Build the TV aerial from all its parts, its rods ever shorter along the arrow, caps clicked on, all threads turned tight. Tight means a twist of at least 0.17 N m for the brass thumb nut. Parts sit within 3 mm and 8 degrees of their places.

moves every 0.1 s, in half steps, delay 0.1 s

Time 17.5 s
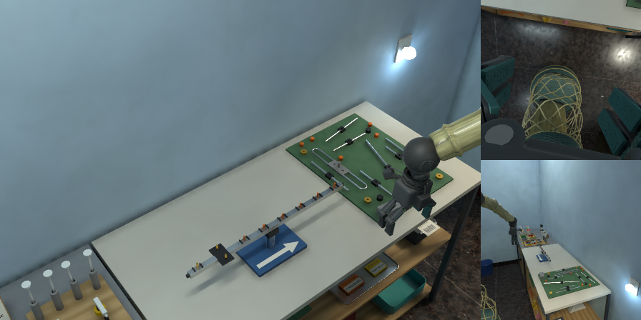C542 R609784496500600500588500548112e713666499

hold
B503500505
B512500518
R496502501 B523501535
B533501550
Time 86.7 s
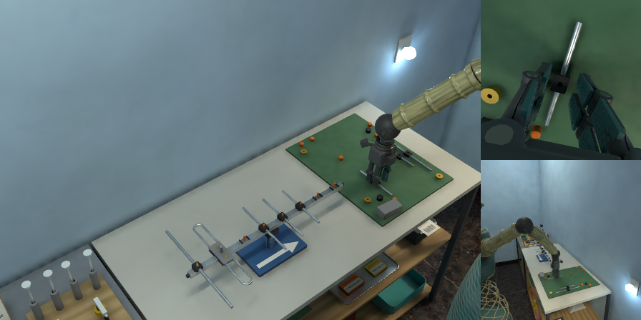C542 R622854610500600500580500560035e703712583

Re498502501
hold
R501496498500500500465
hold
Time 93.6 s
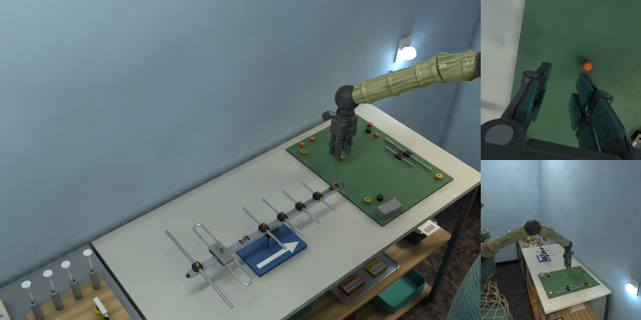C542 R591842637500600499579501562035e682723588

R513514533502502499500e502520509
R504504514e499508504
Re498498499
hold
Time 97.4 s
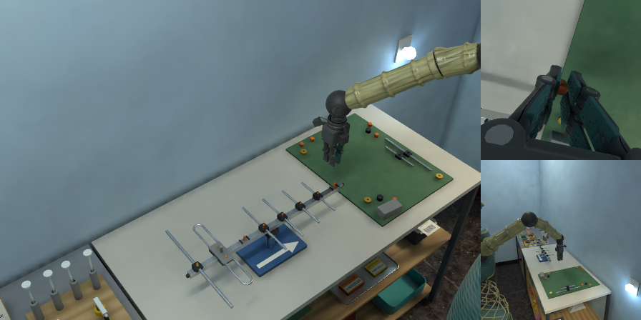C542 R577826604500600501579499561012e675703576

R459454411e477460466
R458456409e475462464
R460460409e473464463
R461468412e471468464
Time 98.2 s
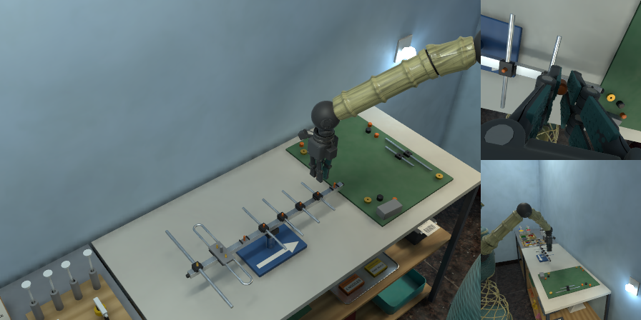C542 R563813572501600500579499561012e664691562

R500500500
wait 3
R500500500
hold
hold
R501512488
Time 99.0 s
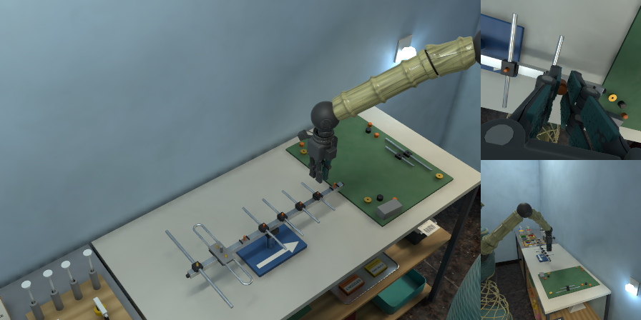C542 R563813572500600500579500561012e664691563

R500524477
R500532473
R499536475
R499532483
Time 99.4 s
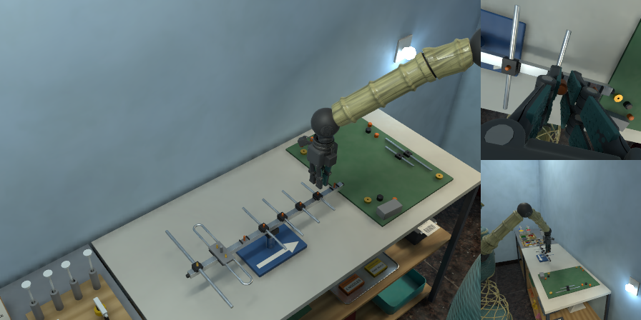C542 R563819568501600500579499561012e660691561

R500522492
R499514498e497508510
R500512500e497510510
R500520500
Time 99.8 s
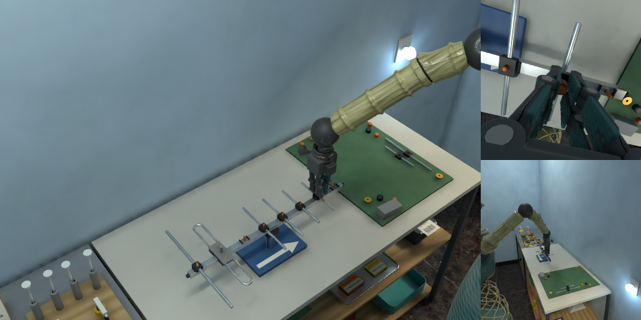C542 R563824566500600500579500561012e658693563

R500532500
R498522499
R500516500
R500506500
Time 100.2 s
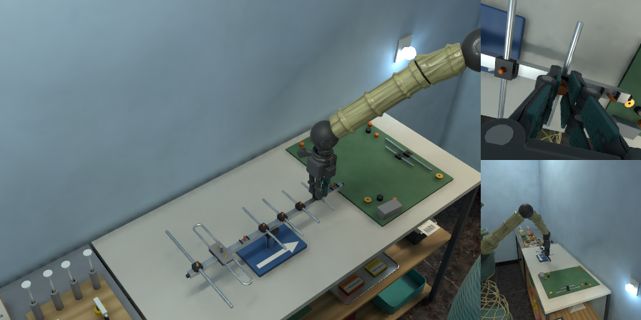C542 R563826566500600501579499561012e657693562

R500496500
R500494500
hold
hold
R500494500500500500518
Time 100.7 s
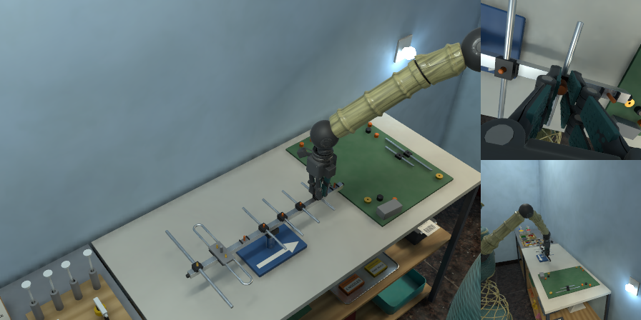C542 R563826566501600500579499561012e657693562

hold
hold
hold
R500490500
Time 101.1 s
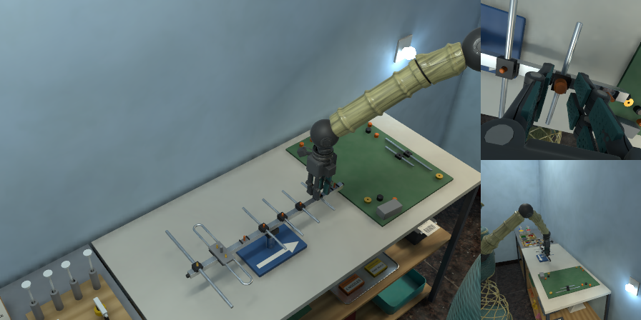C542 R563825566501600500579500561030e658693562

R500468500
R499450510500504500506e525488499
R499444533500510500500
R499462562500516500500
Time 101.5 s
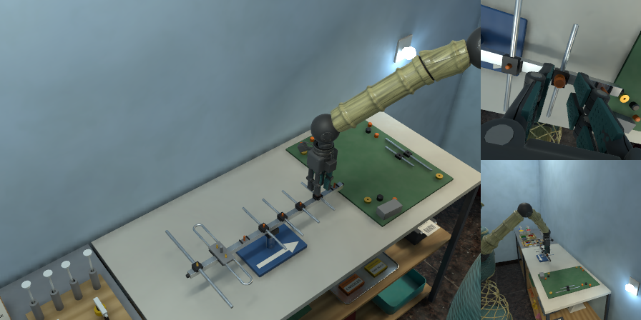C542 R563817568500600500581500559033e662690562

R496496584500520500500
R495520596500522500500e494534529
R496530601500522500500e490540533
R496530599500522500500e485540529
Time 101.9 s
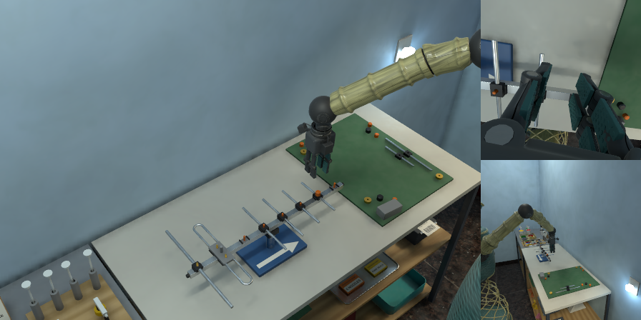C542 R562817587500600499589500546036e662697567

R497532597502522501500e484542527
R497534597502522501500e482546526
R497536597502522501500e480548525
R495536596502522501500e478550527
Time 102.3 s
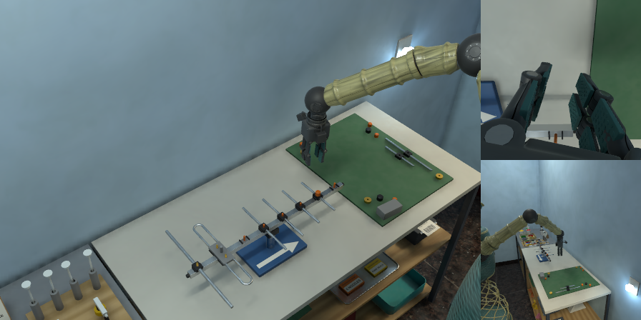C542 R561824609500600499595500530036e658707573

R495538596502522501500e476554526
R495538594502522501500e474558524
R497538595502524501500e472562523
R497536597502522501500e471564521
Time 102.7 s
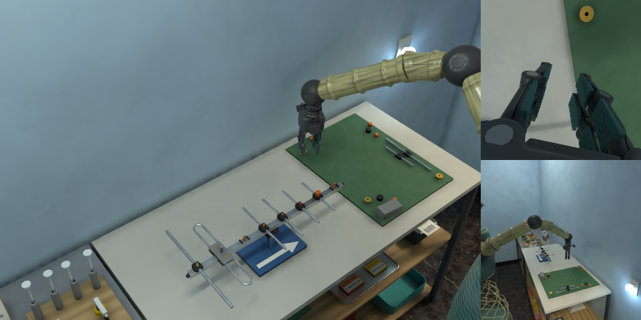C542 R560832630500600499599500514036e652721579

R495536596502522501500e467570520
R493538594502522501500e464576517
R494538592502522501500e463582514
R497532580504518501500e467576513
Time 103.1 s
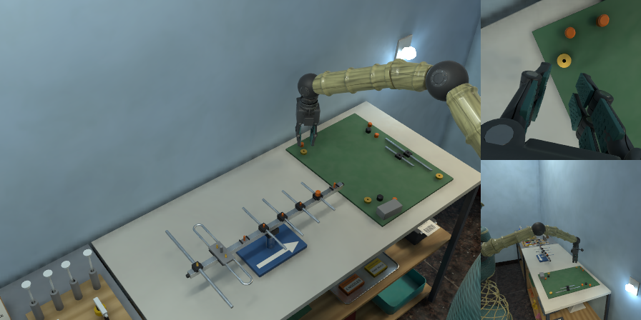C542 R559841652500600499600500496036e644738584

R498524558504514501500e474560509
R497512532502508501500
R497502512
hold
